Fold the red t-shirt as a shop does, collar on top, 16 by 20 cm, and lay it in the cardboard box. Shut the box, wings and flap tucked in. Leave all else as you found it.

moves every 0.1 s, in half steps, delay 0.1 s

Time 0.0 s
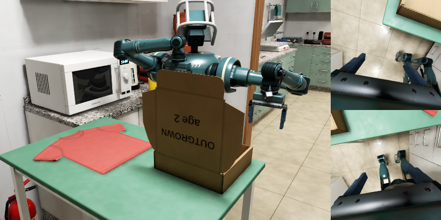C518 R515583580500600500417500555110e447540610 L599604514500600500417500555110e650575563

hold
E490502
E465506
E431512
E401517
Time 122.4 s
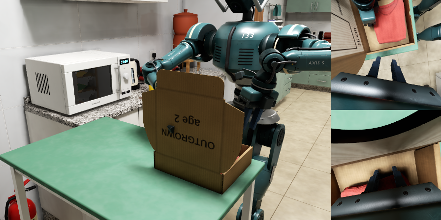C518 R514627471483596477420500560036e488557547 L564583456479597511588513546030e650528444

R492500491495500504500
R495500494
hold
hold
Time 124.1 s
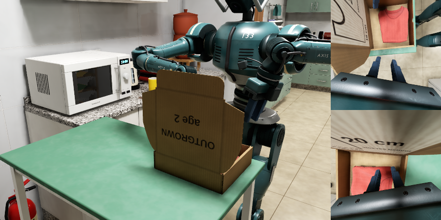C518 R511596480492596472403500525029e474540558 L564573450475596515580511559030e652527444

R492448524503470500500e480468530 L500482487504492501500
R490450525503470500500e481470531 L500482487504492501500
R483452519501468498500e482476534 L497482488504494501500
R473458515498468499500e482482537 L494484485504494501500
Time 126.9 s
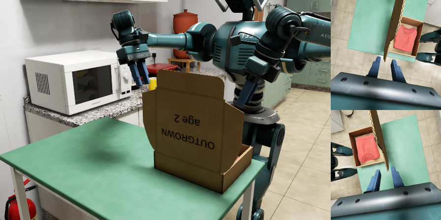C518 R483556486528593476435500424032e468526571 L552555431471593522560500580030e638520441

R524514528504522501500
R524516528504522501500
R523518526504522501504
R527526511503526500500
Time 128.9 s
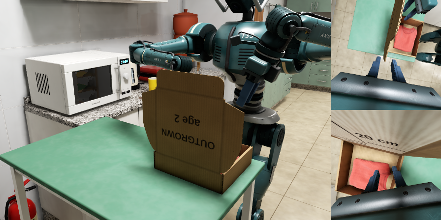C518 R511596481493596472403500524036e475540557 L552555431471593522560500580030e638520441

R507550478497530500500
R507550478497530500500
R506550479499530502500
R506550479499530502500
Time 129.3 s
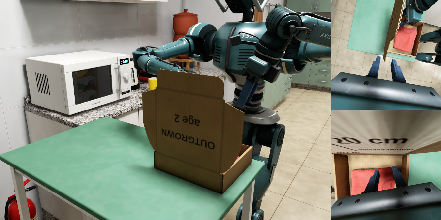C518 R512607476486595473411500546036e480546551 L552555431471593522560500580030e638520441

R507550480497528500500
R504546485497518500500
R499542492496506502500
R498540496
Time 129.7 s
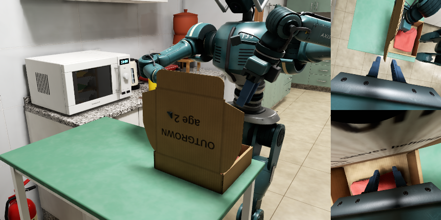C518 R513618472481595475420500560036e484552548 L552555431471593522560500580030e638520441

R497540498
R498540496498500503500
R498536496e508512499
R503522502
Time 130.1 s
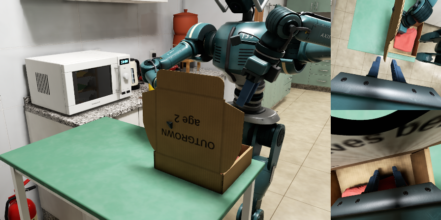C518 R513627471479594473420499560036e487556548 L552555431471593522560500580030e638520441

R507506508502498497500
R509500512
R509498512502500497500
R509500512504500498500
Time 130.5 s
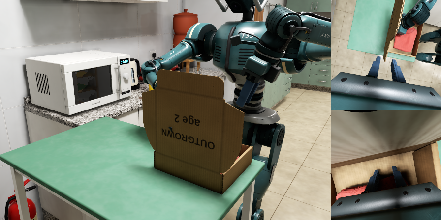C518 R514628473481595474420500559036e486557548 L552555431471593522560500580030e638520441

R507500510505500496500
R507500510
R509500512504500498500
R509500512505500496500
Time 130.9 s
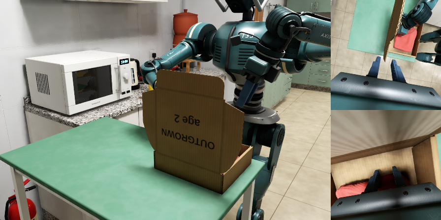C518 R516628476483596477420500560036e486557549 L552555431471593522560500580030e638520441

R508500509505500496500
R505500509504500498500
R507500508505500496500
R507498508
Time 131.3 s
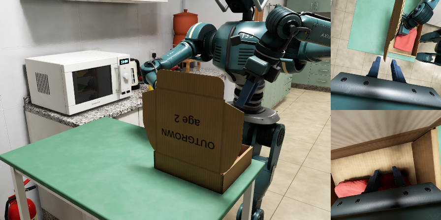C518 R517628478485597480420500559036e486557549 L552555431471593522560500580030e638520441

R507498508502500497500
R505500509505500496500
R507500510505500496500
R508498509505500496500
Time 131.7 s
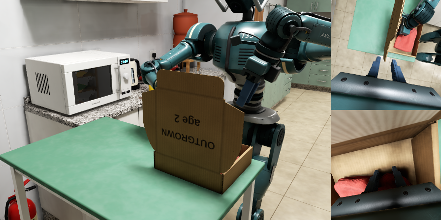C518 R519628480488598484420500559036e486557549 L552555431471593522560500580030e638520441

R507498508505500496500
R507498508
R507500508502500497500
R504500505
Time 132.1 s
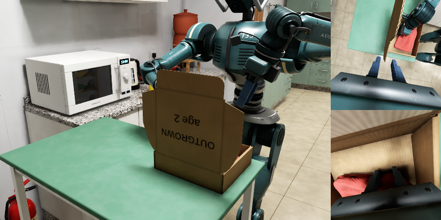C518 R521628481490599486420500559036e485557549 L552555431471593522560500580030e638520441

hold
hold
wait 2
R496500495
R493500490
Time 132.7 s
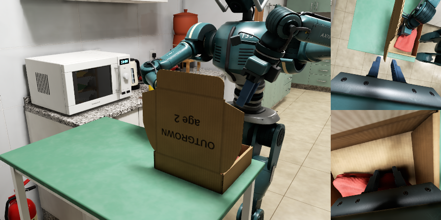C518 R520628481491599487420500560036e486557549 L552555431471593522560500580030e638520441

R491500488499500502500
R493500490
R491500488499500502500
R491500488498500503500e502494494
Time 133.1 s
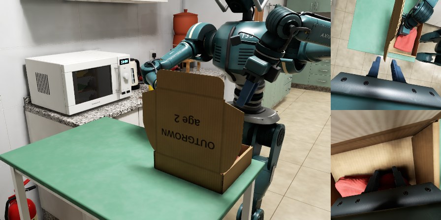C518 R519628479490599486420500560036e486557548 L552555431471593522560500580030e638520441

R491500488e501492496
R491500488497500500500e501496496
R493498487496500502500
R491498485494500505500
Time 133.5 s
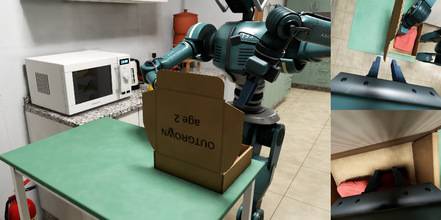C518 R517628476488598484420500560036e487556547 L552555431471593522560500580030e638520441

R489496484491500505500
R488496486491500505500
R488496486494500505500
R490494487494500505496
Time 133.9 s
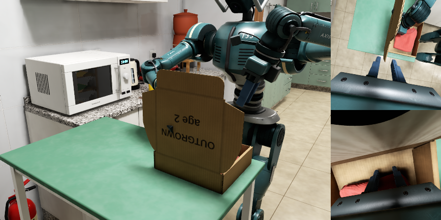C518 R514627473484596478420500560036e486556547 L552555431471593522560500580030e638520441

R495476491495500504500
R497458498
R498448499499500502500
R499448502499498502500
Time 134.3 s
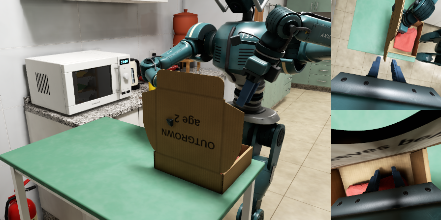C518 R513619472482595476420500560032e485552547 L552555431471593522560500580030e638520441

R497450510499488502500e480466510
R494450518500476500500
R493450522503470500497
R494450524503470500500
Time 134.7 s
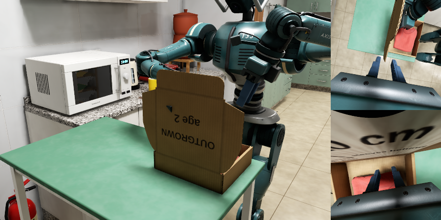C518 R512606476486595473410500544029e480545551 L552555431471593522560500580030e638520441

R494450524503470500500
R492448524503468500500
R492448524503468500500
R493450522503470500500
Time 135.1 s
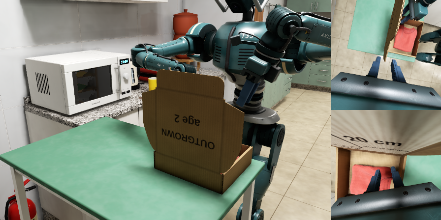C518 R511596480492596472403499524029e474539558 L552555431470593522560500580030e638520441

R494452524504470498500
R496452522501472498500
R496470515501484498500
hold
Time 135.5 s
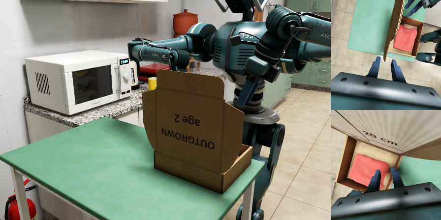C518 R510587485499596472400500506029e471535563 L552555431470593522560500580030e638520441

hold
hold
hold
hold
R486484505498486499500e491488518
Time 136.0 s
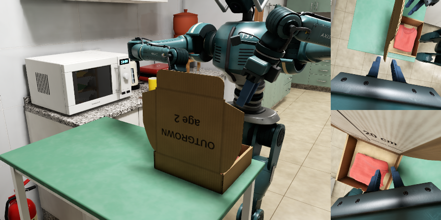C518 R510587485499596473400500506029e471535563 L552555431471593522560500580030e638520441

R473466509498472499500e484476531
R467456513496468499500e486478535
R467456513497468498500e486488535
R467456513498468499500
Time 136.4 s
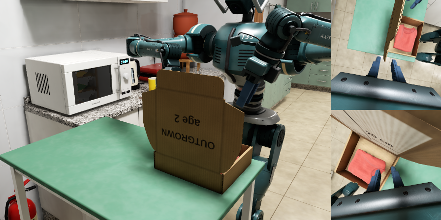C518 R504579487505596471401501486029e468531570 L552554431470593522560500580030e638520441

R469460514498468499500
R470458512497466498500
R467460513497468498500
R467460513498468499500
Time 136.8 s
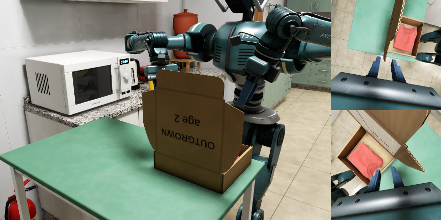C518 R497570490514595471407502462029e466529576 L552555431471593522560500580030e638520441

R467458513498468499500
R470458512497468498500
R469460511497468498497
R471470498497472500500
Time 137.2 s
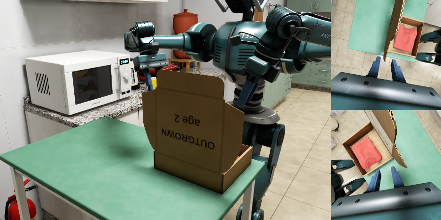C518 R490561493522594473419502441029e465527578 L552555431470593522560500580030e638520441

R476482479497476500500
R478488470498478499500
R478488470498478499500
R478488473496478499500
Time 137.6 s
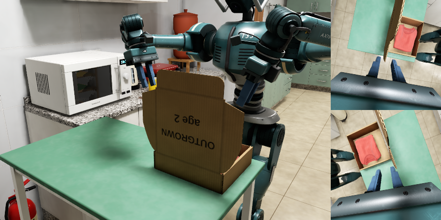C518 R485557488527593476431502427026e467526572 L552555431471593522560500580030e638520441

R480488474496480499500
R487492485497488500500
hold
hold
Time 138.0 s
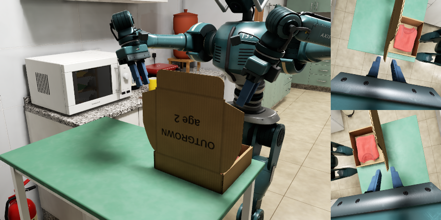C518 R481555484530593478441500419026e469525568 L552555431471593522560500580030e638520441

hold
R502510497500500500496e500498500 L496510502500500500492
R505520494e500502500 L494522505
R508524493 L492526507
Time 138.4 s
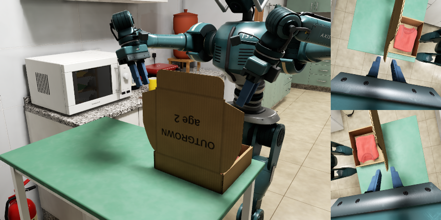C518 R482556484530593478441500420022e469525568 L551556431470593522560500580025e637521441

R509526495 L492524507
R508524496 L491524505
R506522495500500500492 L492526507500500500492
R506520495 L492522507
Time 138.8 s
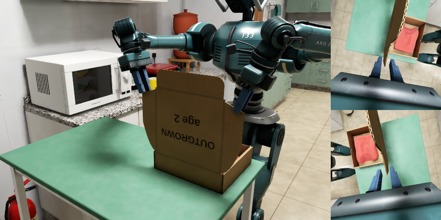C518 R483562483530593478441500420018e469528567 L549562433471593522560500580018e637522440

R506518495 L494518505
R505516496 L495516504
R505514496 L496514502
R502508497 L498508503
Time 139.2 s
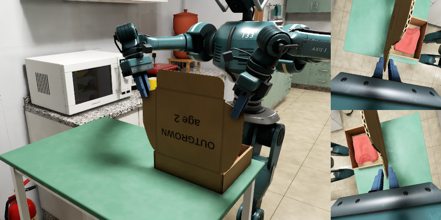C518 R485565482530593478441500420014e469530567 L548566434471593522560500580014e636524440

L499502502
hold
R500500500500500500494 L500500500500500500495
hold
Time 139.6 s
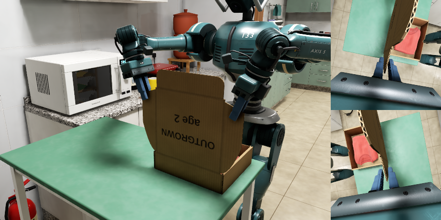C518 R485566481530593478441500420010e469530567 L548566434471593522560500580013e636524440

hold
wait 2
R500502500
L500502500
hold
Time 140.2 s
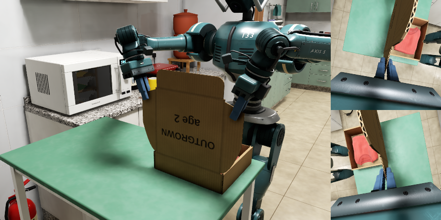C518 R485566481530593478441500420007e469530567 L548566434470593522560500580008e636524440

hold
hold
R500500503500514500500 L500500500502486501500
R502500504500528500500 L502500501500472500500
R502500504500532500500 L504498505500468500500
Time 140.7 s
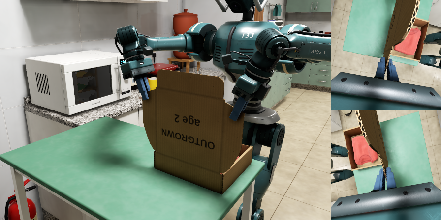C518 R485566482528593476435500424007e468530569 L548567434469593521554500584008e638524440

R504500505500532500500 L504498505500468500500
R506500505500530500500e494492521 L504500505500470500500
R506500505500528500500 L504500505499472502497
R506500505500528500500 L504500508499472502500
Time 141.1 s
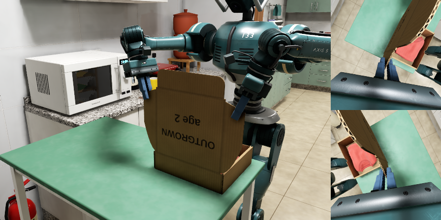C518 R486566483521593469418500443008e467529573 L549567436465593512531500595008e642524441

R506500505500528500500 L504500508500472500500
R508500506500528500500 L502500507500472500504e512488504
R508500506500528500500 L502500507500472500500
R508500503500528500500 L503500510500472500500
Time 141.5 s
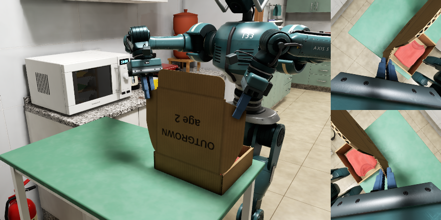C518 R487566484515593466409500459009e466529575 L550567437463593505513500599008e644523442

R509500502500528500500 L500500510500472500500
R509500502499528502500 L499498512500472500500
R509498502499528502500 L499498512500472500500
R512498501500528500500 L499500512500472500500
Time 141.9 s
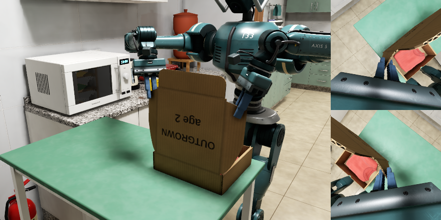C518 R489567485508593463402500479008e466528576 L550567439463593497492500600008e645522442

R513500500500528500500 L497500510500474500500
R511500499500528500500 L496500512500474500500
R511500499500524500500e502488494 L496500512500474500500
R508498499500516500500 L497498508500484500500
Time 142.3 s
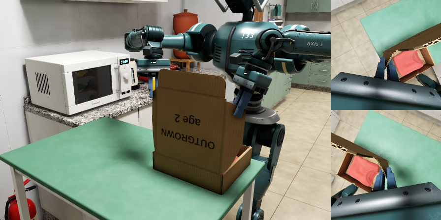C518 R490567485500593463400500500008e466526575 L550567441464593489471500596008e644521442

L496498505
R504500498
L498500503
R504500498498500499500 L498500503500500500500
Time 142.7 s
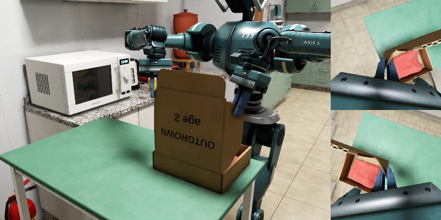C518 R491566485498593463400500505007e466525575 L550567441465593488467500594008e644521442

R506500499498510499500 L498500506500490500500
R507500500500520500500 L498500509500478500500
R510500500500526500500 L498498509500474500500
R510500500500528500500 L495498509500474500500
